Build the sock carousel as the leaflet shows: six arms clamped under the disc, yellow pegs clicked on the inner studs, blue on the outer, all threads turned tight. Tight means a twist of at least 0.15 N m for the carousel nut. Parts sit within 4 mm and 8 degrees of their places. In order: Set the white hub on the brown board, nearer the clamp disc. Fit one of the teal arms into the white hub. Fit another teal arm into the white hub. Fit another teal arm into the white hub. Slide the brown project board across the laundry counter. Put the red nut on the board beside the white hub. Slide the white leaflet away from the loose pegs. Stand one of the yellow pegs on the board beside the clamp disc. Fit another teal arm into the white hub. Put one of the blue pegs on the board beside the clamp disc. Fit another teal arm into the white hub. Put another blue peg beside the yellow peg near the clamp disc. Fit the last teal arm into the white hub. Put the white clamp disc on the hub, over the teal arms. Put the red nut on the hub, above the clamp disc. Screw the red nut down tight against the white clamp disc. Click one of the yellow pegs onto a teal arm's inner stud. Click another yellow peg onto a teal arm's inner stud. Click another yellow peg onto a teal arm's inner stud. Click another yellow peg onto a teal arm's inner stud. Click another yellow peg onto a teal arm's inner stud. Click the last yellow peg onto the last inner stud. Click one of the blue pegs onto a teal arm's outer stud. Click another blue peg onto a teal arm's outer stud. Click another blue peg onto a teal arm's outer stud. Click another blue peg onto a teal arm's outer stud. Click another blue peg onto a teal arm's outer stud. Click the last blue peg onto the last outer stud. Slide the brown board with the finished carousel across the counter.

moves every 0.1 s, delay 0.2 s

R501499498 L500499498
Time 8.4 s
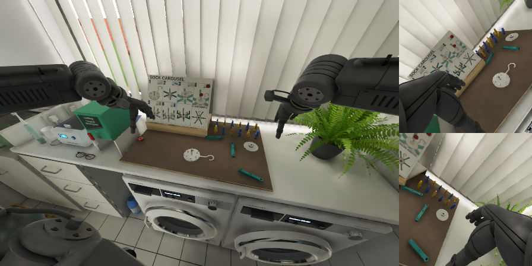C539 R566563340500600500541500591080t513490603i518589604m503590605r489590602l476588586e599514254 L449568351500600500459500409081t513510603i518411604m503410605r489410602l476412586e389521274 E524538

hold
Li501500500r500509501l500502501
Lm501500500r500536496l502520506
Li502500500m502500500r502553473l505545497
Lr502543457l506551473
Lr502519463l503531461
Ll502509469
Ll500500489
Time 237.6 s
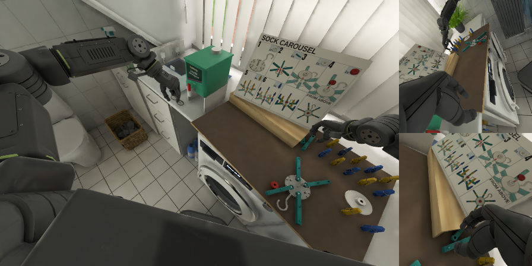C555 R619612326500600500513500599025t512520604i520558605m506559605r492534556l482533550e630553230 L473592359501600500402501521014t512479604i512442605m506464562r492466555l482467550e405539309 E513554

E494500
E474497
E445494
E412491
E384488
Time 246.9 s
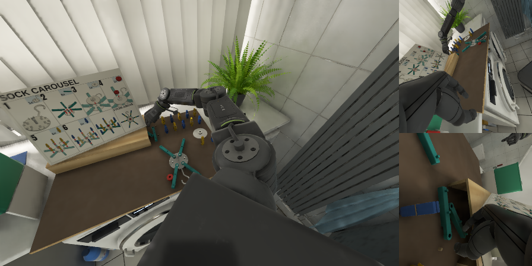C547 R432630392461587530439500420015t513520604i513558605m506536563r492534555l482533550e515568354 L371594235500600500454501411014t512479604i512442605m506464562r492466555l482467550e402541157 E437547

R501518499t500504500i500496500
R501512499
R501506499t500505500i500496500
R501503499t500504500i500495500
Rt500504500
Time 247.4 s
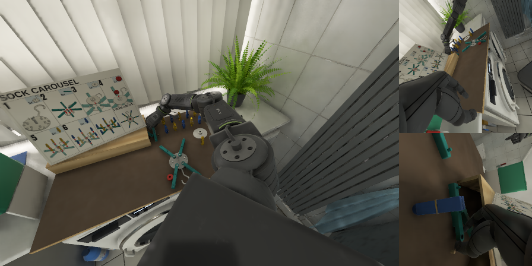C547 R432638392460586530439500420009t513524604i513555605m506536563r492534555l482533550e512572352 L371594235500600500454500411014t512479604i512442605m506464562r492466555l482467550e402541157 E437547

Rt500504500i500495500
Rt500503499i500496499
Rt501508497i502492497m500500498r500501498l500500498
Rt501512496i502489496m500500497r500500497l501500498
hold
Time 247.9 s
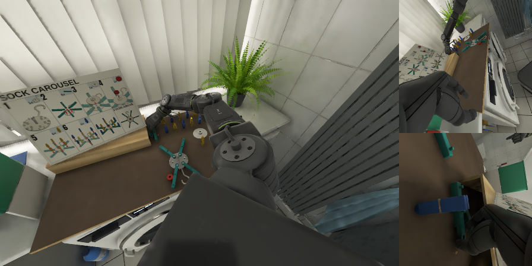C547 R432639392460586530439500420005t513526605i513552606m506536563r492534555l482533550e512573352 L371594235500600500454501411014t512479604i512442605m506464562r492466555l482467550e402541157 E437547

Rt501512496i501489496m500500497r500500498l501500498
Rm500500497r500500498
Ri502488496r500500498l500500498
Rm500500497r500500498l500500498
R501498498t501512496r499500498
Rm500500497r499500498l500500498
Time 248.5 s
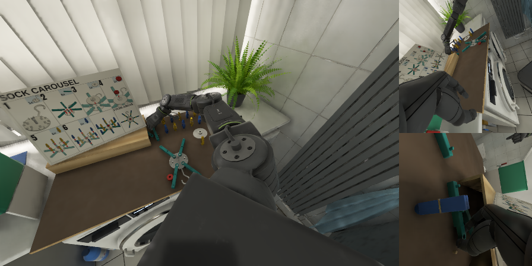C547 R432639392460586530439500420003t513528604i513551605m506536558r492534551l483533547e512573352 L371594235500600500454501411014t512479604i512442605m506464562r492466555l482467550e402541157 E437547

Rt502512496r500501498
hold
Rm500501499r500501499l500501499
R501499499
hold
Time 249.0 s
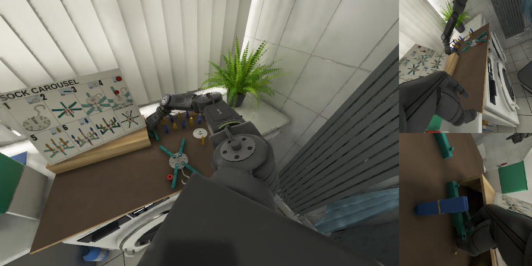C547 R432638392460586530439500420003t513528604i513551605m506537554r492534548l482533544e512573352 L371594235500600500454501411014t512479604i512442605m506464562r492466555l482467550e402541157 E437547

R501497499
R501489499m500500499r500501499l500501499
R501479499
R501471499
R501467498e509481504
R502464497
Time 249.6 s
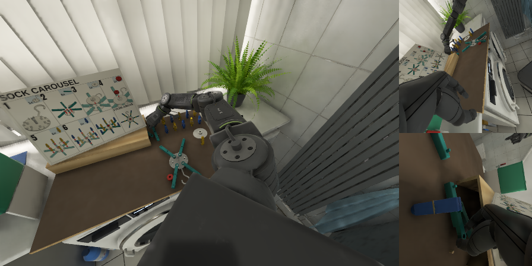C547 R432636392460586530439500421004t513528604i513551605m506538553r492535547l482535543e514571353 L371594235500600500454501411014t512479604i512442605m506464562r492466555l482467550e402541157 E437547

R504466492500501500500
R509471481500504500500
R516478467500507500500
R523486449500510500500
R527493434499513500500
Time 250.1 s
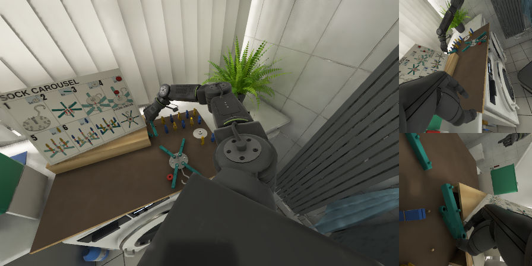C547 R433623390461586531438500421004t513528604i513551605m506537552r492535547l482535543e521564355 L371594235500600500454501411014t512479604i512442605m506464562r492466555l482467550e402541157 E437547

R525497423499516500500
R517498418499518501500
R506500418499519501500
R496501421499519502500
R483508427499520502500
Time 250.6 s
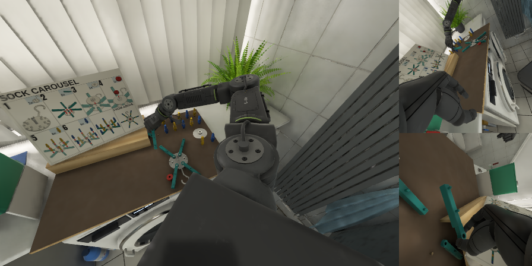C547 R442620366469587539424503435004t513528604i513551605m506537552r492535547l482535543e541557353 L371594236500600500454501411014t512479604i512442605m506464562r492466555l482467550e402541157 E437547

R471515435499521503500
R463524446499520503500e438528506
R461530456499517503500e435534500
R469532469500512502500e447531496
R480530481500508502500e464526494
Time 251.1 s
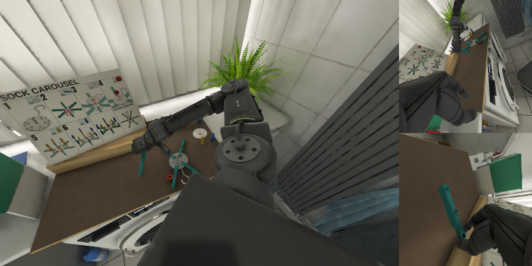C547 R436625338481587546409502458004t513528604i513551605m506537552r492535547l482535543e531563354 L371594236500600500454500411014t512479604i512442605m506464562r492466555l482467550e402541157 E437547

R491522490
hold
hold
Rt501510497i502489496r499501500
Rt501507498i502491497
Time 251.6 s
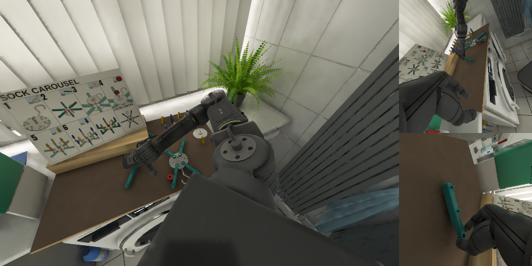C547 R427636330484587547405500469004t513528604i513551605m506537552r492535547l482535543e517572353 L371594236500600500454501411014t512479604i512442605m506464562r492466555l482467550e402541157 E437547

Ri501491497
Rt501508498
hold
R501500501
hold
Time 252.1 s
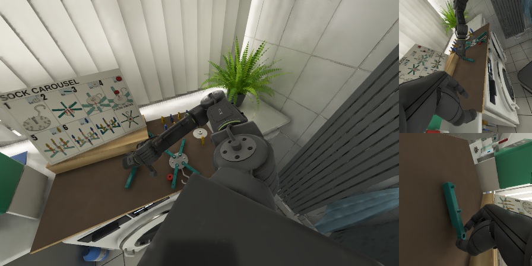C547 R427636330484587547405499469004t513527604i513551605m506537552r491536547l482535543e517572353 L371594236500600500454501411014t512479604i512442605m506464562r492466555l482467550e402541157 E437547

hold
hold
R500499500495506500500
R499498500491510500500
R499498499491510500500
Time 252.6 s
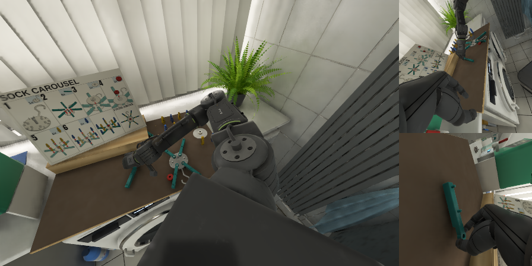C547 R427637330484587547405499469004t513527604i513551605m506537552r491536547l482535543e517572353 L371594236500600500454501411014t512479604i512442605m506464562r492466555l482467550e402541157 E437547

Rt501505499i501495499m500500501l500500501
Rm500500502r500499501
Rr500499502l501499501
Rl501499501
hold
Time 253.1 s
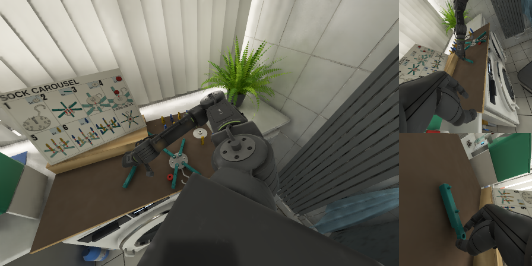C547 R427636330489591541402497479005t513527604i513551605m506537553r491536547l481535543e516573353 L371594236500600500454501411014t512479604i512442605m506464562r492466555l482467550e402541157 E437547

R501500500
R502502500500499501500
R502503500
R502505500
R502505500
R501506500
